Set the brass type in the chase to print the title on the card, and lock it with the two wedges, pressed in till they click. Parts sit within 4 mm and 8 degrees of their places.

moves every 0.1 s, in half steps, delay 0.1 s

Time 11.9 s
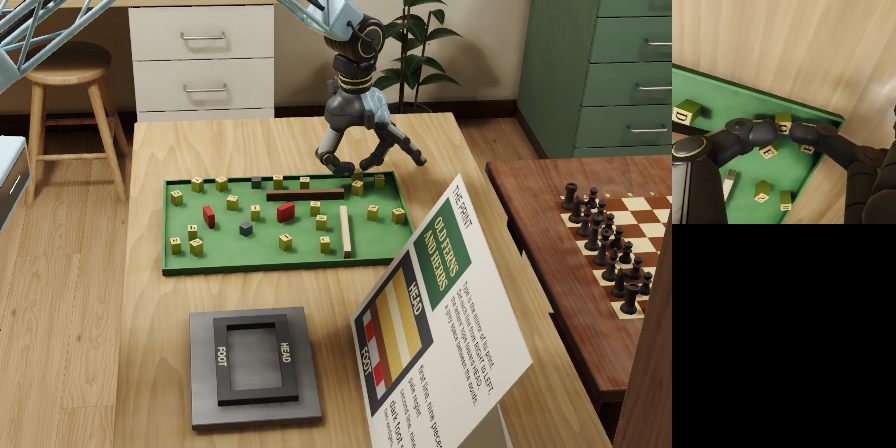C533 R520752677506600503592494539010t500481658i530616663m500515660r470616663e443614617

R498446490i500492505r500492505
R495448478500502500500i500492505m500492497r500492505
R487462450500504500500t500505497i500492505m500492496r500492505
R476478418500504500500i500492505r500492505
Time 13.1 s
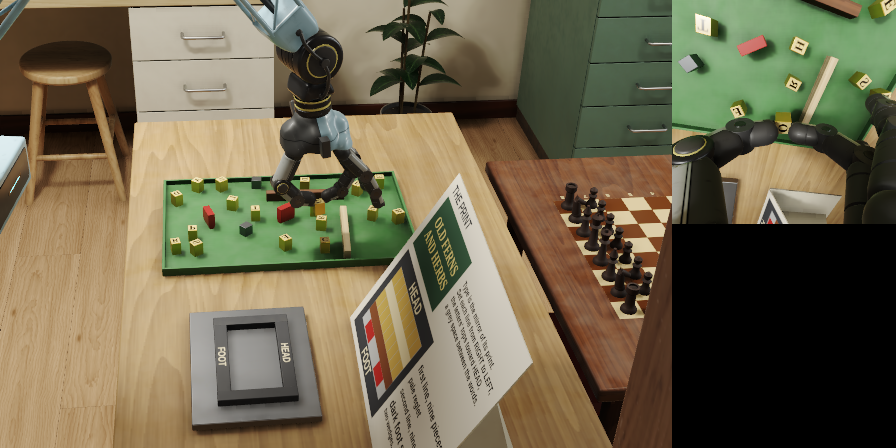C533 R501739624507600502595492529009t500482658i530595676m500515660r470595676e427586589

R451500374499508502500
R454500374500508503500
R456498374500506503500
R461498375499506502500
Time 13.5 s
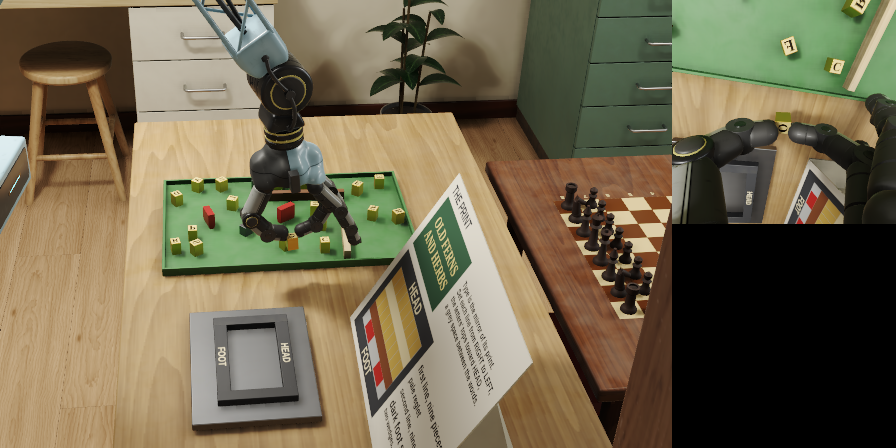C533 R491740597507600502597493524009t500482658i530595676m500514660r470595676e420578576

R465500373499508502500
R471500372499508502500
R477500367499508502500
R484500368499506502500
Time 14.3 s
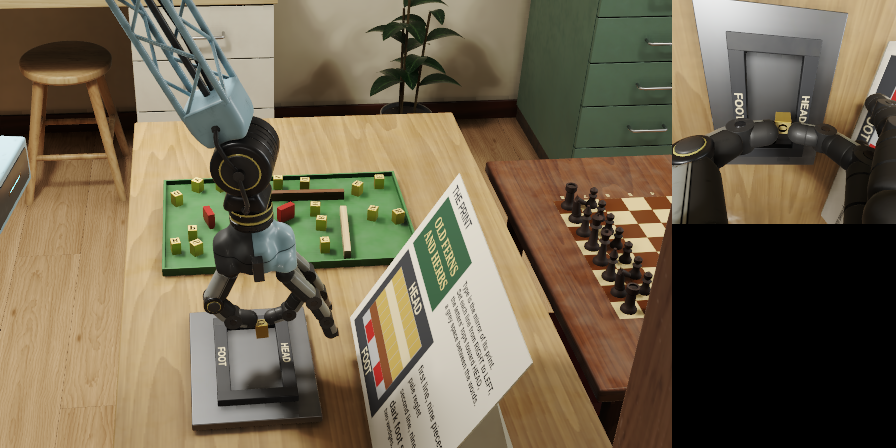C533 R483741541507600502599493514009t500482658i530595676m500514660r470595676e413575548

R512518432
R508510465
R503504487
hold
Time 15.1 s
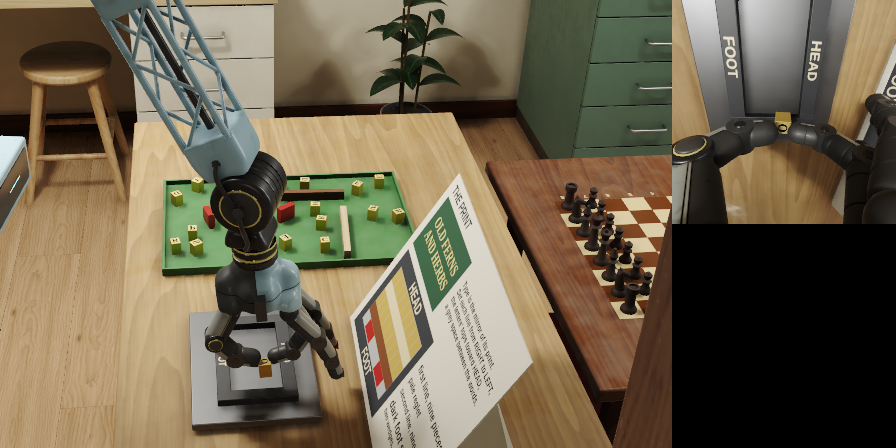C533 R485744528507600501599493512008t500482658i530595676m500514660r470595676e417579540

R516512506
R516520503
R510524500
R506524499
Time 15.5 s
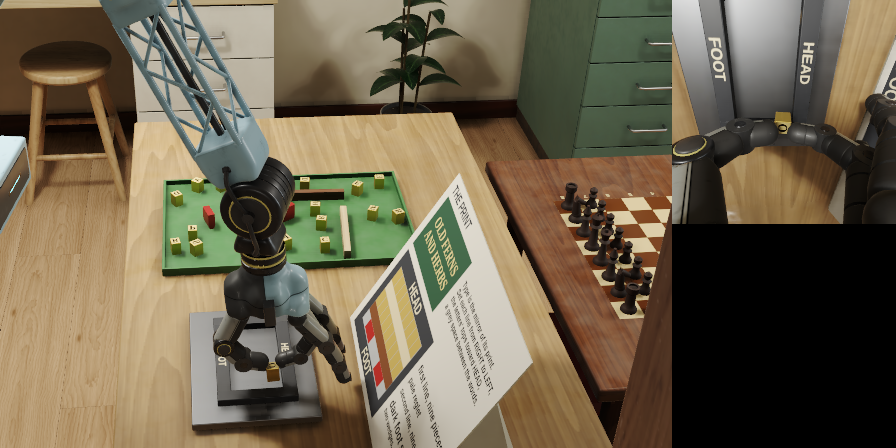C533 R488747529506600501599494512008t500482658i530595676m500513659r470595676e420581540

R503518500
R501514498
R503508497
Rt500503499i500499500m500497499r500499500
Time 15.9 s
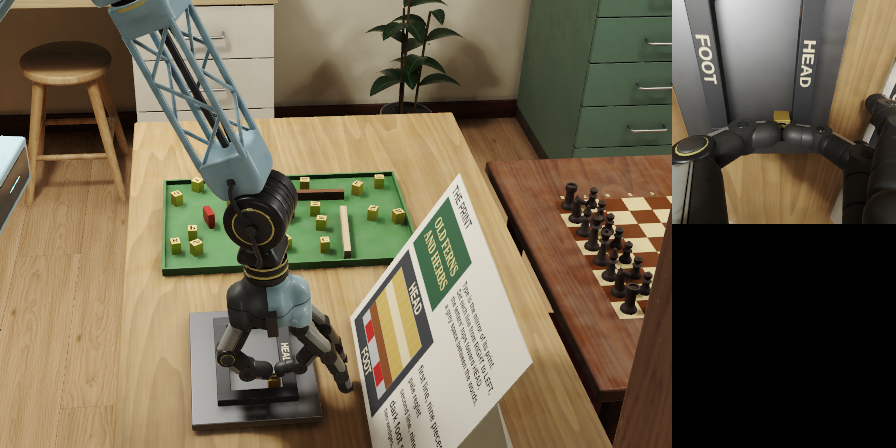C533 R489751528506600501599494512000t500485656i530595676m500508657r470595676e424583539

Rt500498502i500529481m500503503r500529481
R500500500t500502503m500500504
Rt500503502m500499503
R500500500
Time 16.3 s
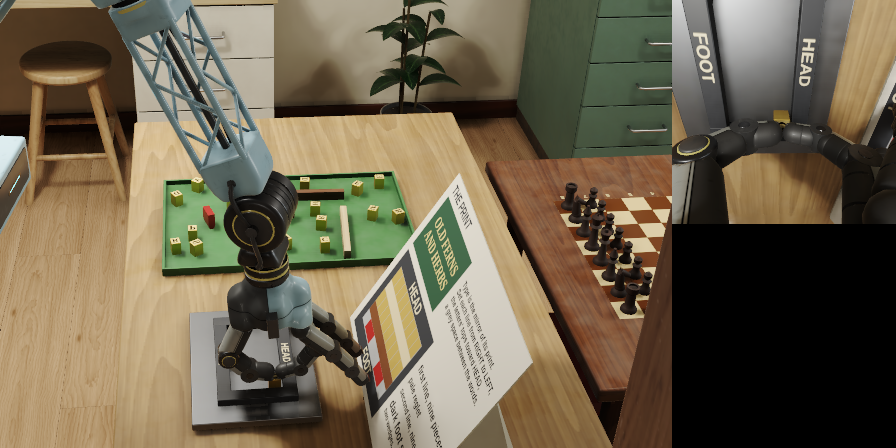C533 R489751528507600500599493512000t500487657i530620661m500509660r470620661e424584539

Rt500504501m500498500
Rt500501499i500500501m500497498r500500501
Rt500502498i500494505m500493496r500494505
Rt500503498i500493506m500491495r500493506
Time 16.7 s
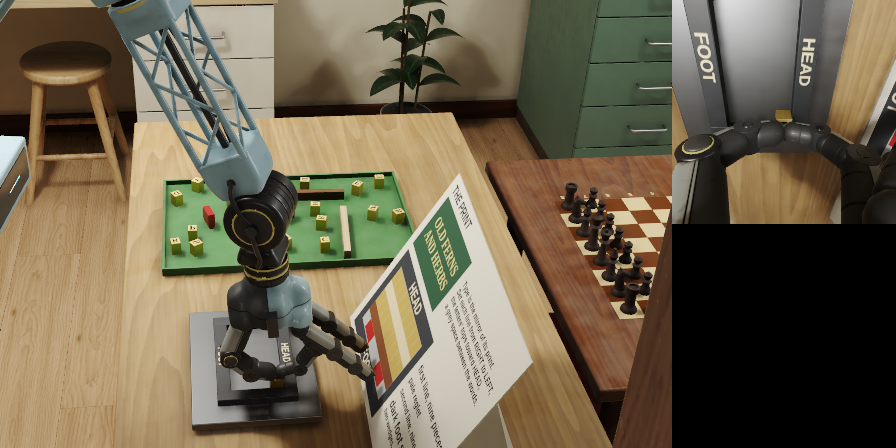C533 R489751528507600500599493512000t500489657i530625657m500508660r470625657e424584539

Ri500492507r500492507
R500494500t500502499i500501500m500495497r500501500
R500482500t500496500i500505496m500503499r500505496
R498464506500496500500t500491501i500505496m500511500r500505496
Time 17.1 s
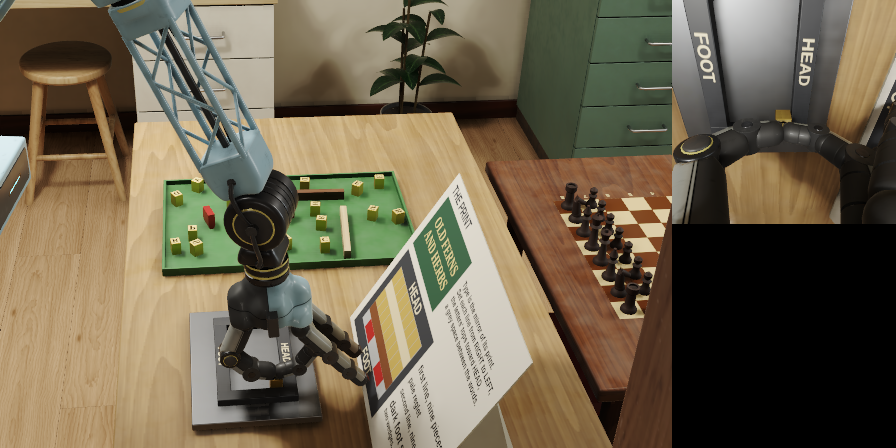C533 R489750528507600501599493512000t500488657i530616665m500507660r470616665e424583539

R496450515500490500500t500490502i500505496m500512501r500505496
R491452542500474500500t500493501i500505496m500509501r500505496
R484464573500454500500i500505495r500505495
R479482602500434500500
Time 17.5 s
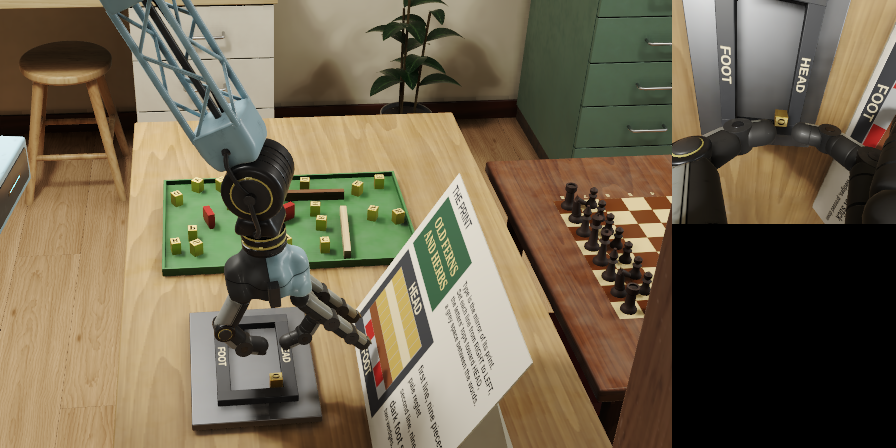C533 R488741535507600501596493526016t500479658i530621660m500519660r470621660e417578541

R473494621502422501500i500504496r500504496
R473498628500418503500
R473500631500418500500
R472502632502416501500
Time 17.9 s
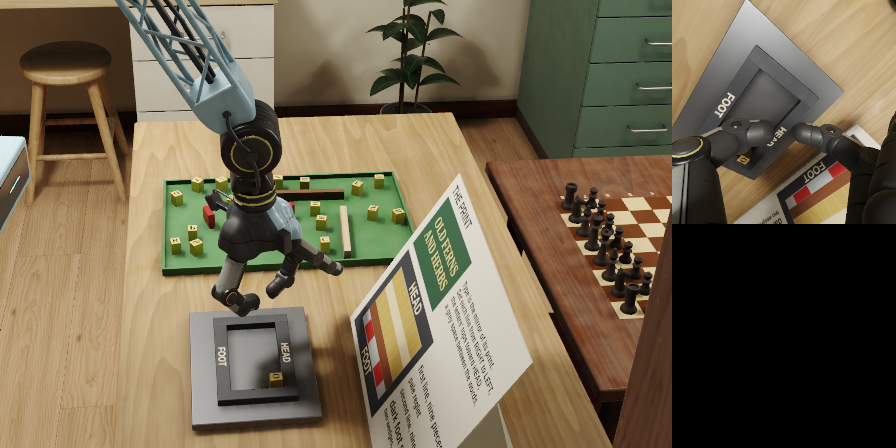C533 R482739560505600504567494574017t500478658i530621660m500519660r470621660e413575546

R473500631502416501500
R473500631502416501500i500505496r500505496
R472502632502418501500
R473502631502418501500i500503497r500503497
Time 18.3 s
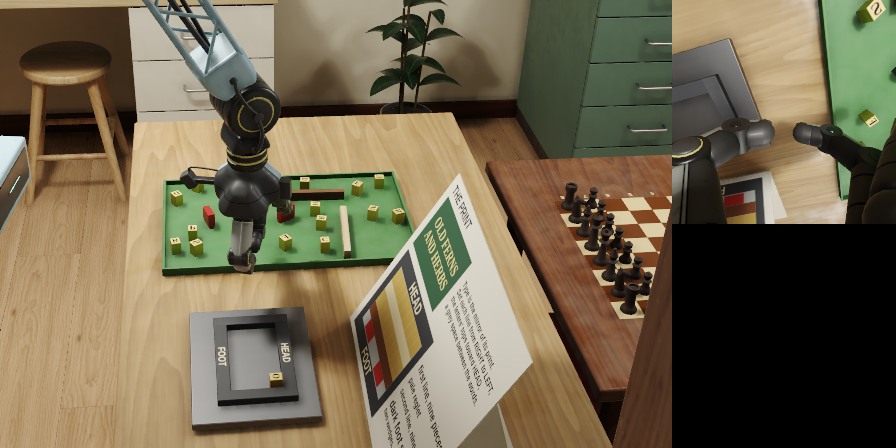C533 R476739588501600506511494599018t500478658i530623658m500519660r470623658e415576551

R474500629502418501500
R473500631502418501500
R473500631502418501500
R472504632502416501500
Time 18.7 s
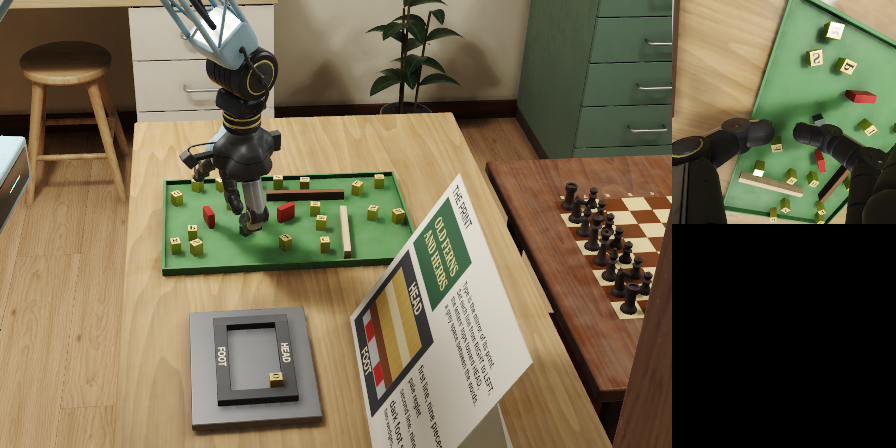C533 R470739616497600505451494587018t500478658i530625657m500519660r470625657e422579558

R473506631502418501500
R475514622502424501500
R478520606503434500500
R485520575503452500500
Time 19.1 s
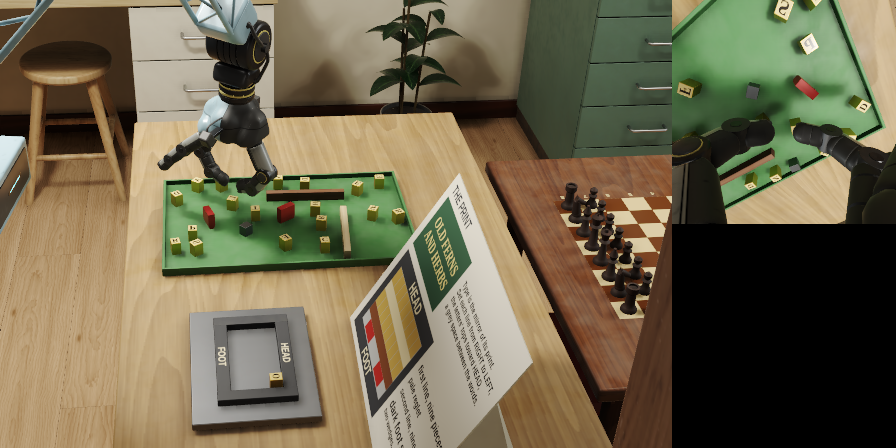C533 R464742643494600502411493545018t500478658i530625657m500519660r470625657e433588567

R491514542501474498500
R494506516501490498500
hold
R500500500502500501500
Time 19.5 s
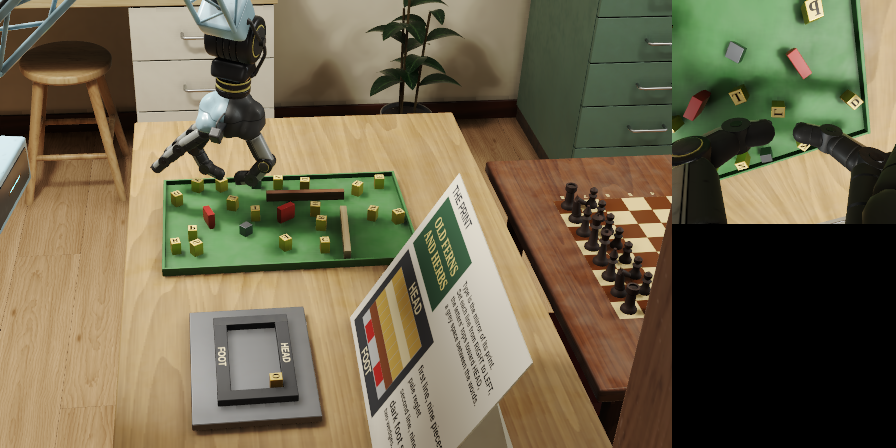C533 R462744652494600502404494528018t500478658i530625657m500519660r470625657e439593573

hold
hold
R501508498
R503518497
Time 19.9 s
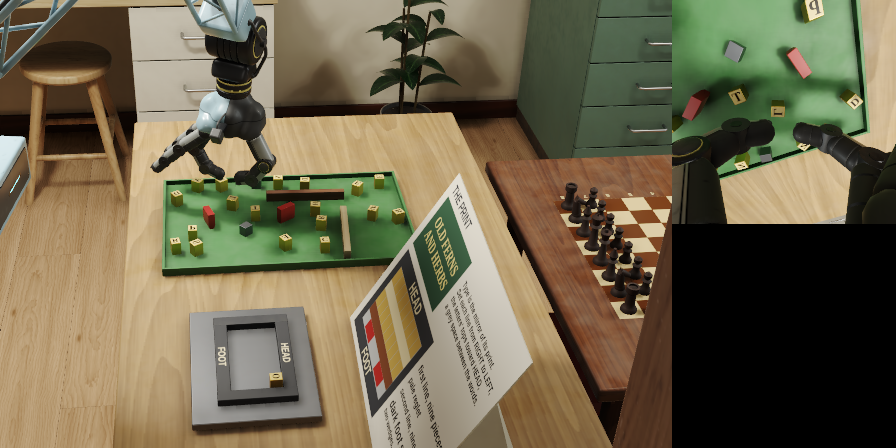C533 R462744652493600502404493528018t500478658i530625657m500519660r470625657e439593573

R505528497
R504532498500502500500
R503532500
R501526498
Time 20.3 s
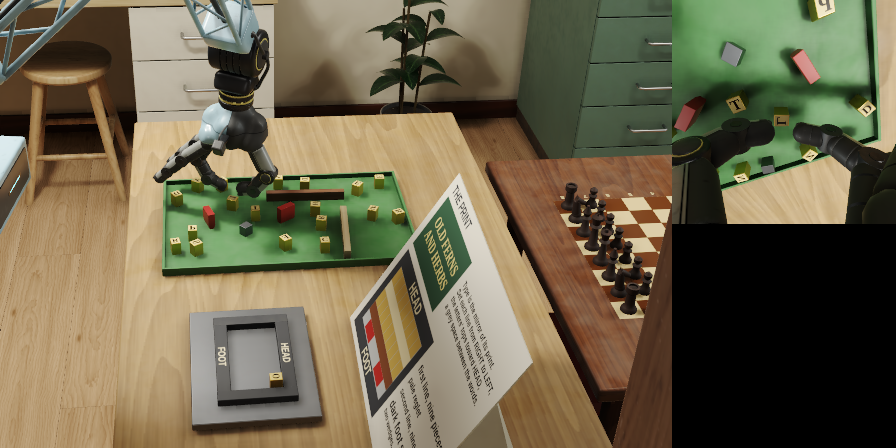C533 R463751651493600502404493529018t500478658i530625657m500519660r470625657e442596574

R500516500
R498510499
hold
hold
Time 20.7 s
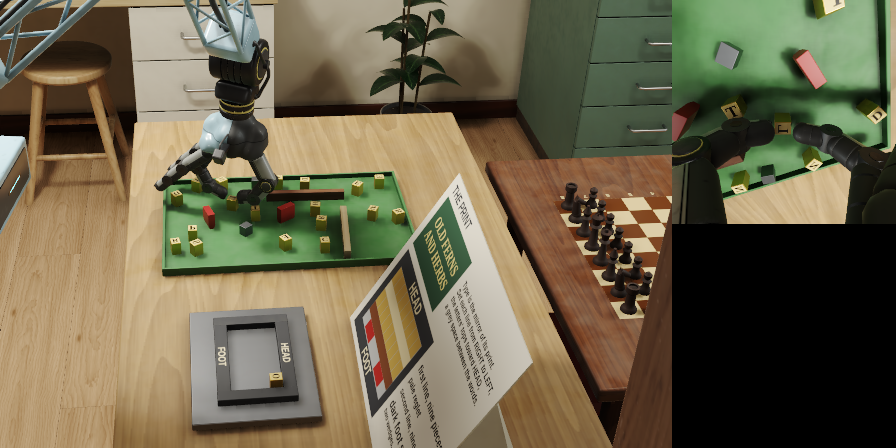C533 R463754651493600502404493528018t500478658i530625657m500519660r470625657e444599576

hold
Rt500504500m500497500
Rt500505500m500495500
Rt500505500m500495500
Rt500504500m500495500
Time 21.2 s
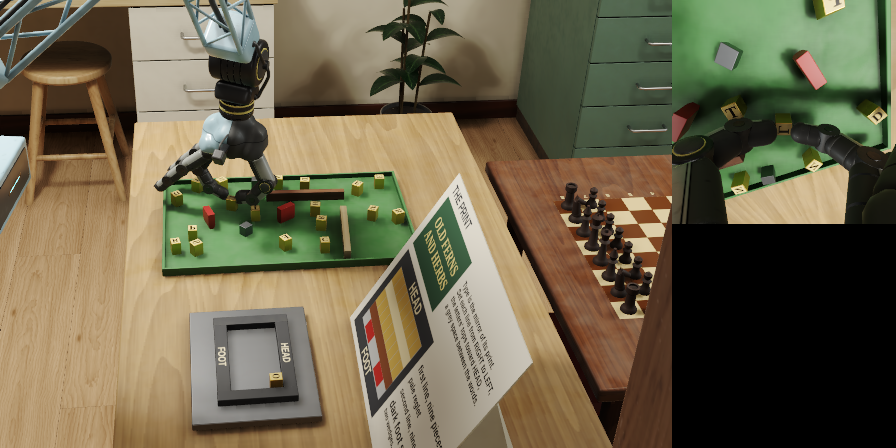C533 R463754651493600502404493528011t500481658i530625657m500516660r470625657e444599576

Rt500500499i500499501m500498499r500499501
Rt500501498i500495504m500495497r500496504
R500498500i500493506r500493506
R500492500t500503498i500492506m500494497r500493506
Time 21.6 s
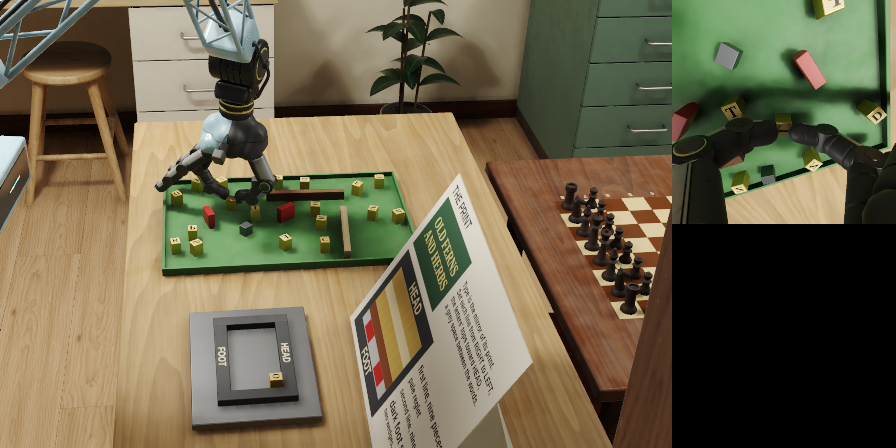C533 R463754651493600502404493528010t500481658i530622659m500515660r470623659e444599576

R500478500t500504498i500492506r500493506
R500460500t500505498i500492506m500493497r500492506
R501448496500502500500i500492505r500492506
R502446488500508500500i500492505
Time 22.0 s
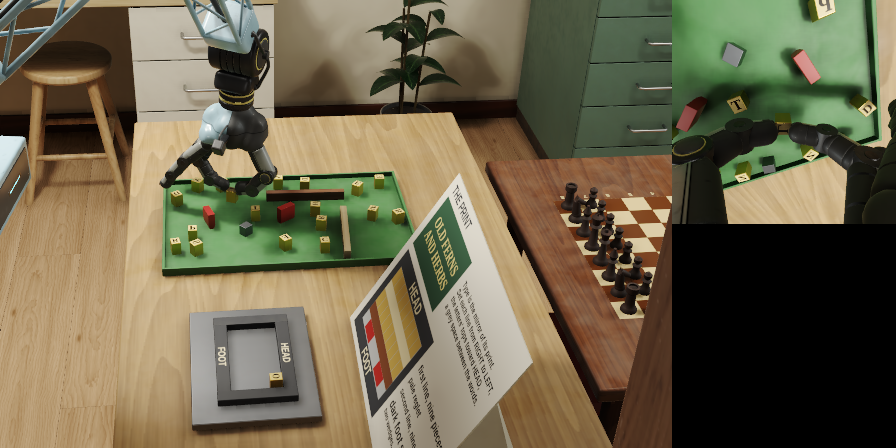C533 R463748651493600502404493529010t500481658i530612666m500515660r470613666e442596574

R508456465500522500500t500505497i500492505m500492496r500494504
R512470435500542500500i500492505
R519484404500562500500i500492505
R522494386500576500500i500492504r500497502
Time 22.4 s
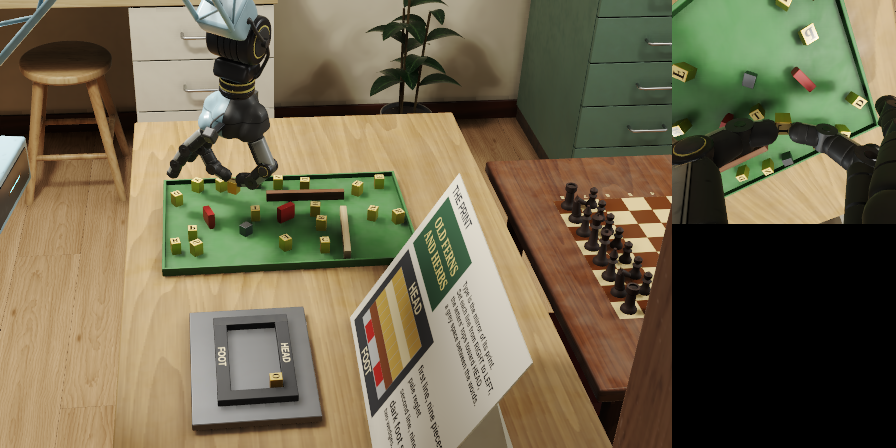C533 R465740641494600504413493550010t500482658i530603672m500515660r470607671e434588568

R522500376499582502500
R522500373499582502500
R523500374500582500500i500498501
R523498374500582500500
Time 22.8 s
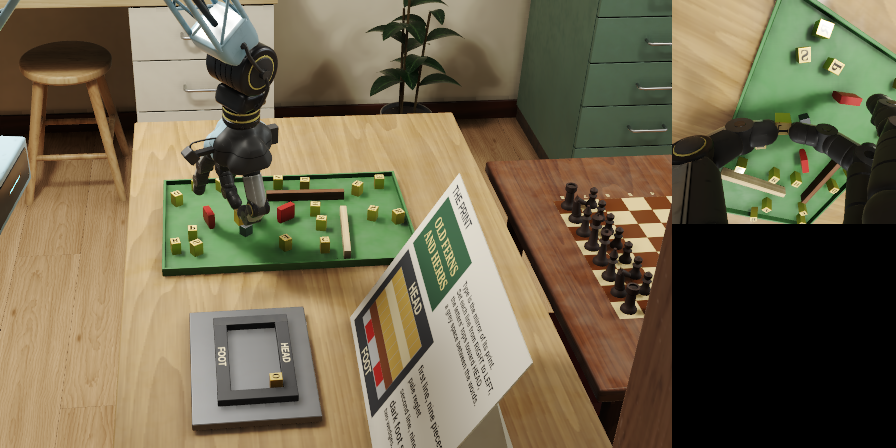C533 R470740615497600506457493590010t500482658i530596676m500515660r470605672e424580559

R523498374499582502500
R525500375497584500500
R525500375498584499500
R522500376498582499500
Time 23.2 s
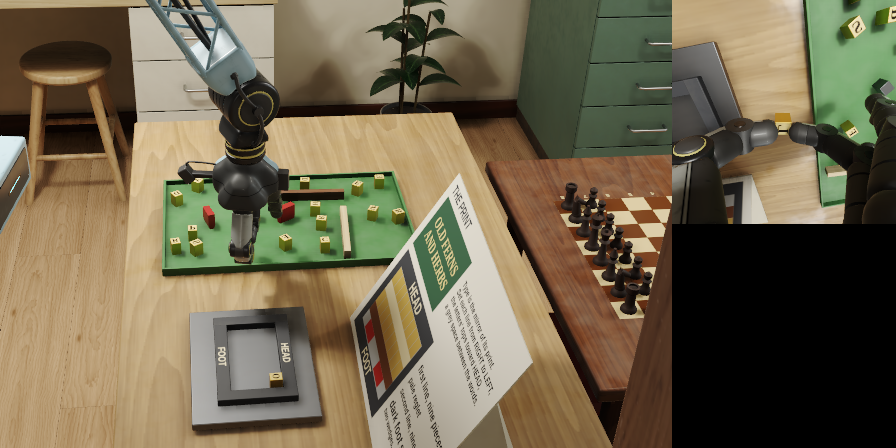C533 R475740588501600507518493598010t500482658i530595676m500515660r470605672e416576552

R523498374497582500500
R523500374499582502500
R524502377498582499500
R522504376498582499500
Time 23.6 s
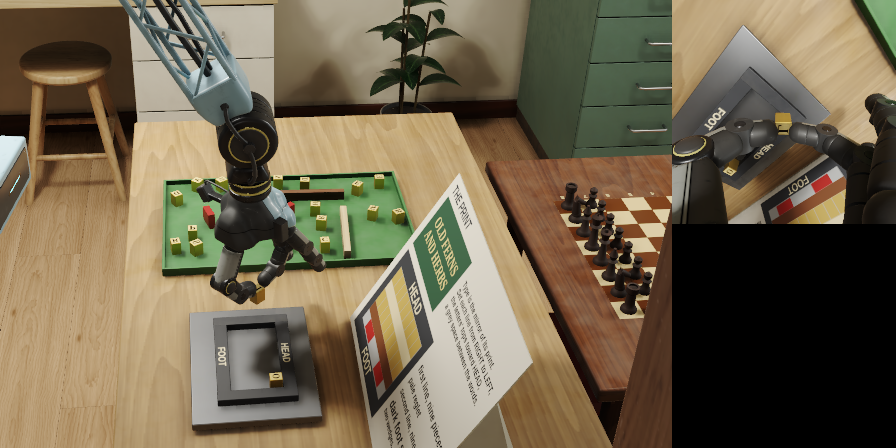C533 R481740561504600506572493569010t500482658i530595676m500515660r470605672e413575547

R523510384498578499500
R521518396497570500500
R515520422497552500500
R510514456497530500500
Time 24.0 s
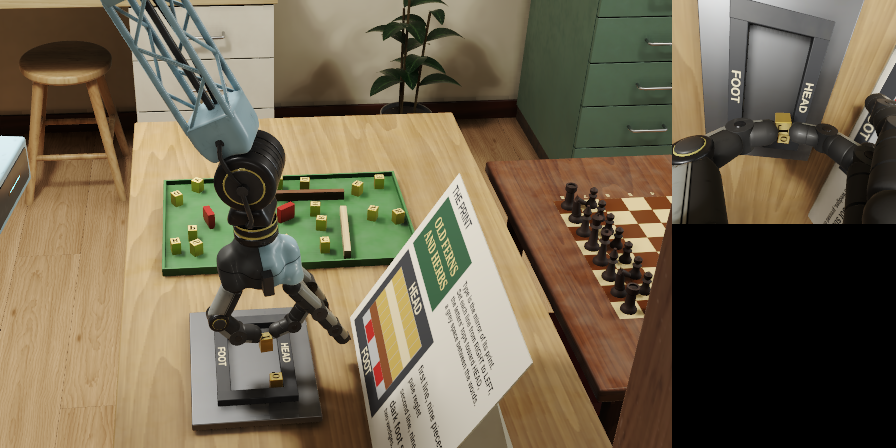C533 R485742537506600502598493521010t500482658i530595676m500515660r470605672e415577544

R504508483498512499500
hold
R500500500
hold
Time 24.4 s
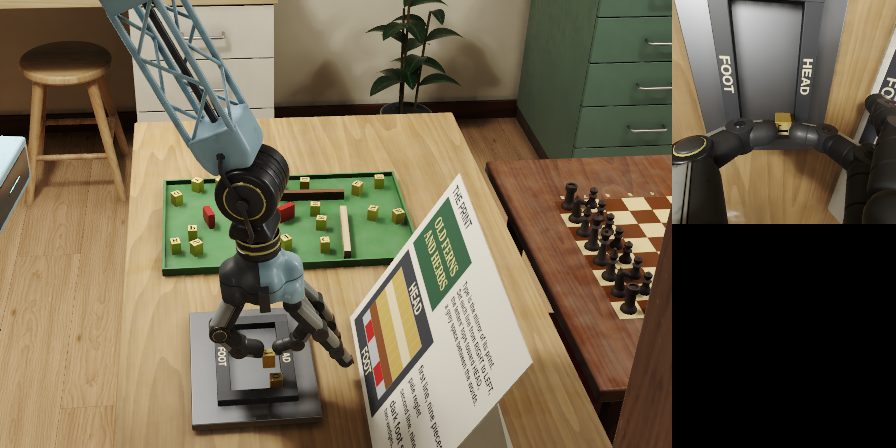C533 R486744533507600501599493512010t500482658i530595676m500515660r470605672e418578543

hold
R504508501
R507516504
R510522503
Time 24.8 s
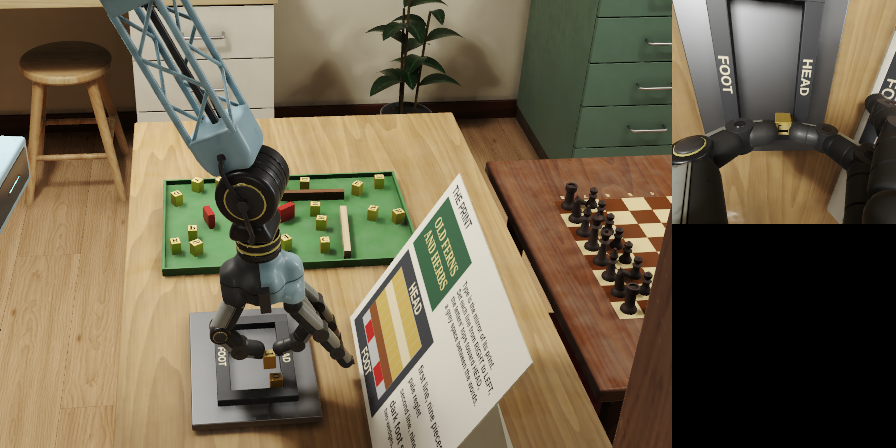C533 R487745533507600501599493512010t500482658i530595676m500515660r470605672e418579543

R507524501
R504522498
R504518498
R501514498
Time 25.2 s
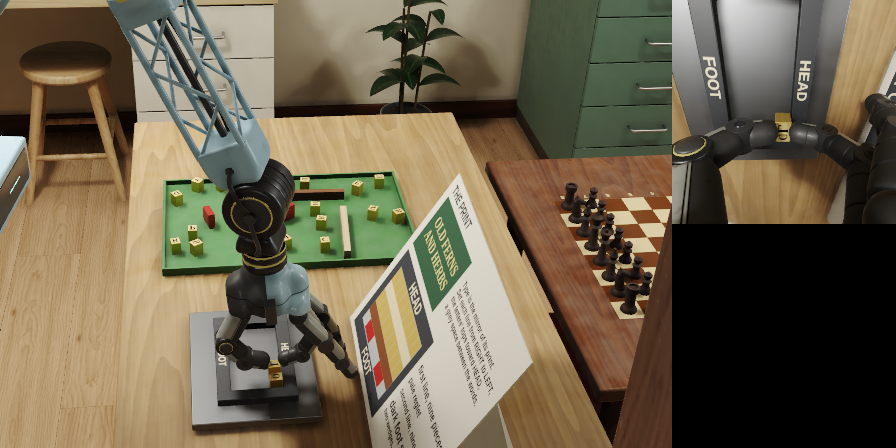C533 R488750533507600501599493512010t500482658i530595676m500515660r470605672e423582542

R501508498
R501504498
hold
R501500498
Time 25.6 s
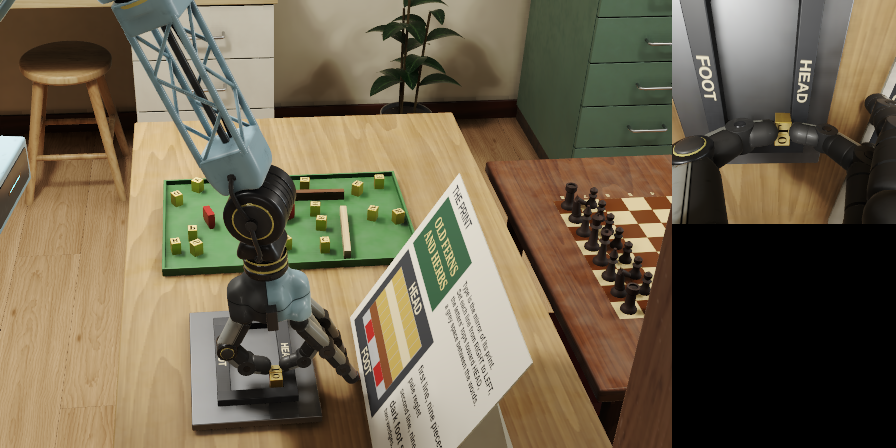C533 R488752533507600501599493512010t500482658i530595676m500515660r470605672e424583542

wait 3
R500500500t500503499m500496498
Rt500501500m500499500
Rt500499500m500501500
hold
Rt500498500m500502500
Rt500498500m500502500
Rt500497500i500512494m500504500r500508494
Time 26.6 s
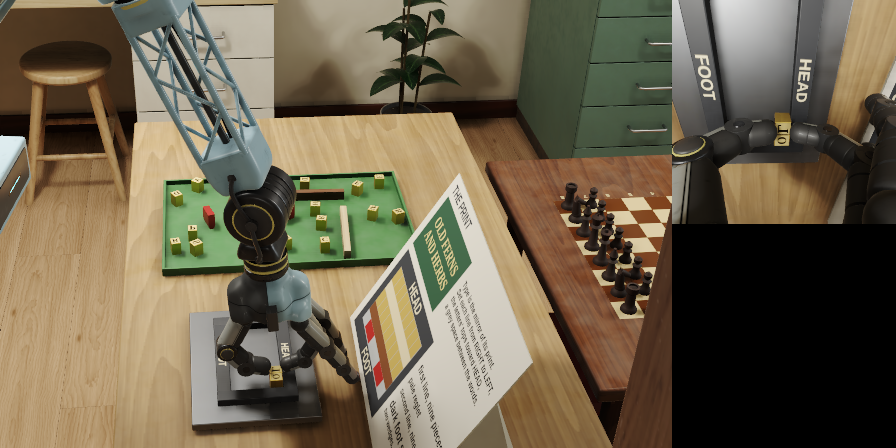C533 R489752533507600501599493512013t500480658i530595676m500516660r470605672e424583542

Ri500517491r500510493
Ri500517490r500511492
Ri500515490r500513490
R500494500i500512490r500510492
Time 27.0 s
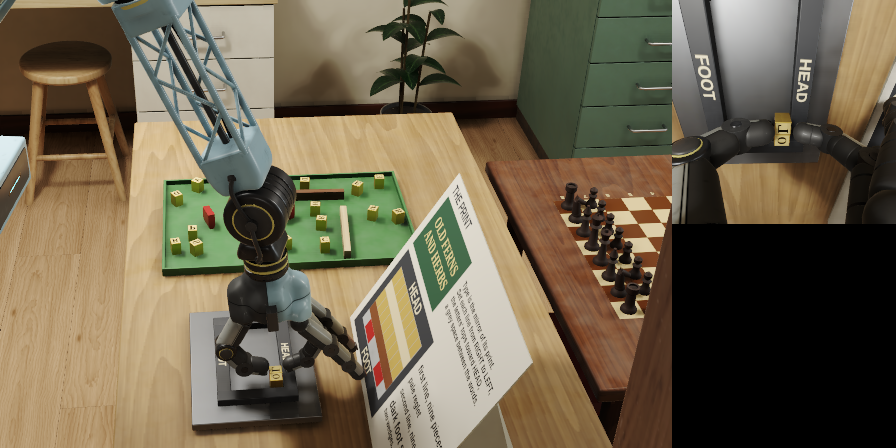C533 R489752533507600501599493512018t500478658i530612667m500520660r470615665e424583541

R500484500i500510492r500507494
R497468503500498500500
R494450511500494500500r500502498
R484448536500482500500
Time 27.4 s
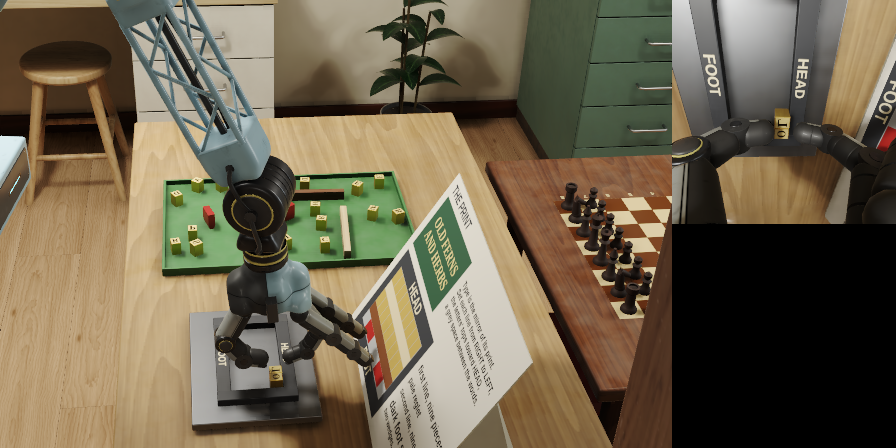C533 R488747533507600501599493513019t500478658i530624657m500520660r470623658e422581542

R472460568500466500500
R460478596502454501500
R452490616500444503500
R445498626499438502500
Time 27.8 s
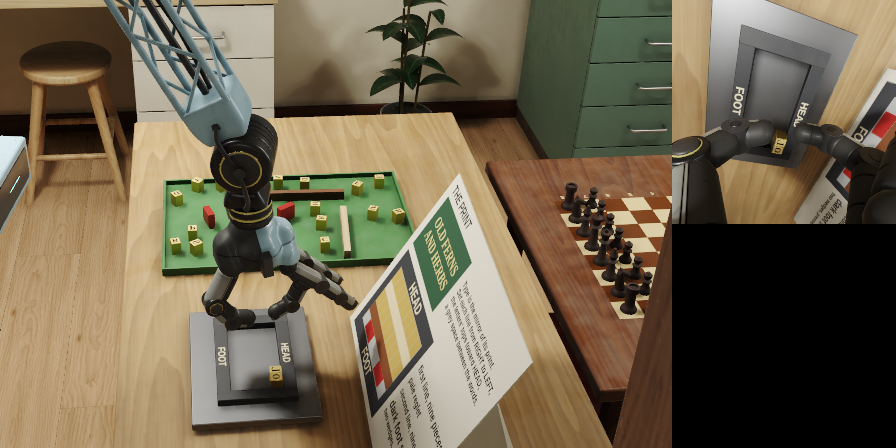C533 R481740549507600503592493539019t500478658i530624657m500520660r470624657e413575547

R446500632500436500500
R446500629502436501500
R447500627502436501500
R446500629502438501500
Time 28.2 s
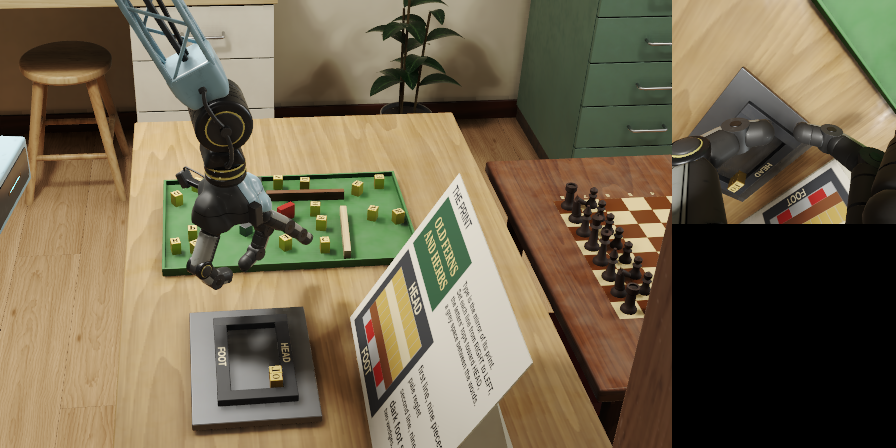C533 R470739576505600504563493577019t500478658i530624657m500520660r470624657e409572555

R446500629502438501500
R446500629502436501500
R447502630502436501500
R447502630502438501500
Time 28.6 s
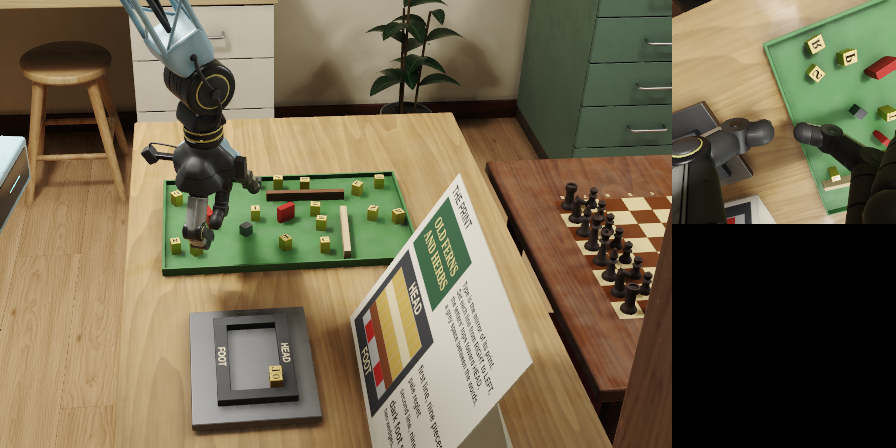C533 R458739604502600506521494598019t500478658i530624657m500520660r470624657e408571564

R449500629503438503500
R447502627503438503500
R447504630502438501500
R450512624502440501500
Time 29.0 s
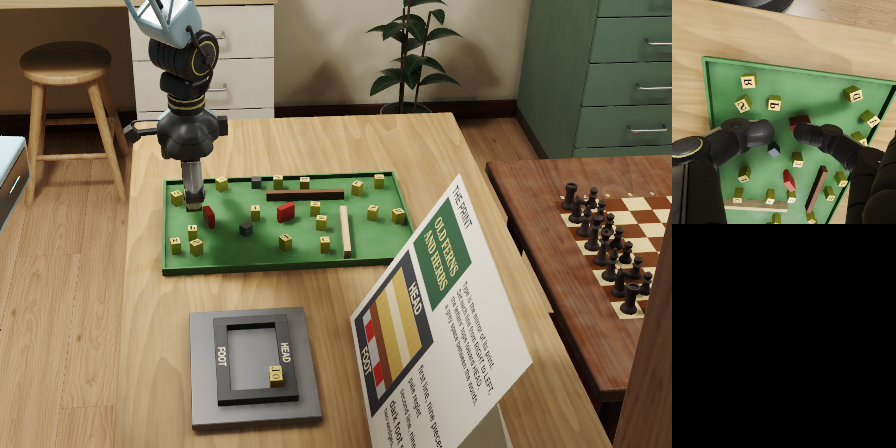C533 R446740632498600506475494597019t500478658i530624657m500520660r470624657e412573573

R455520608502446501500
R466520579502460501500
R481514549503478500500
R489508522503490500500
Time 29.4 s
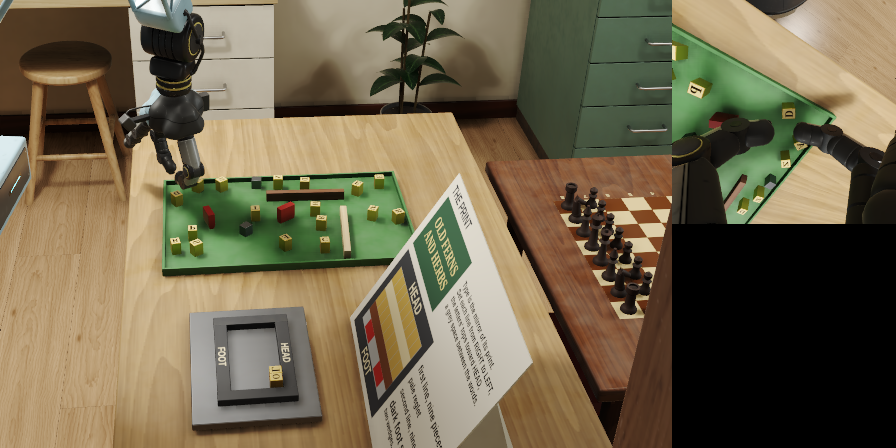C533 R438743653496600505443494582019t500478658i530624657m500520660r470624657e419579585

hold
hold
hold
hold
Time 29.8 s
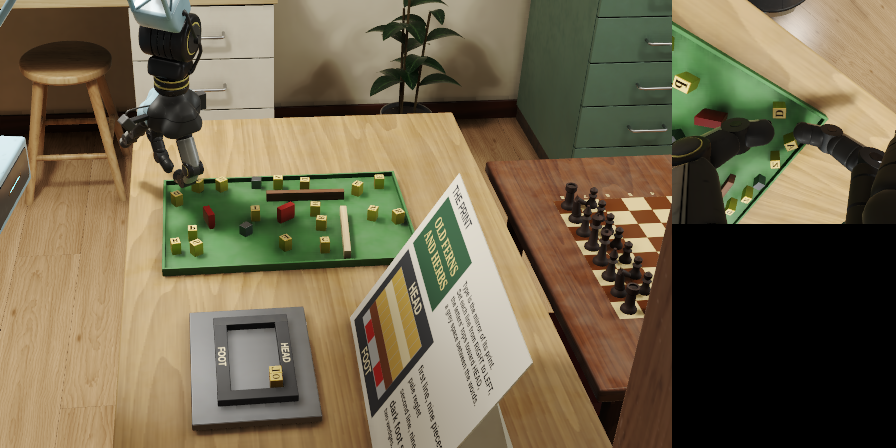C533 R437744654496600506441493580019t500478658i530624657m500520660r470624657e420580587

hold
R503508500
R503520500
R503530500
R503534500
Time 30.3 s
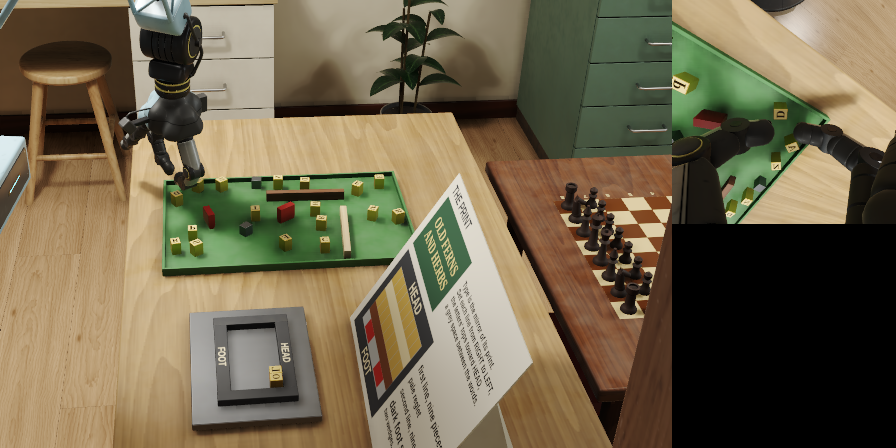C533 R437746654496600506441493580019t500478658i530624657m500520660r470624657e422581588

R503532500
R500526500
R498518499
R500508500
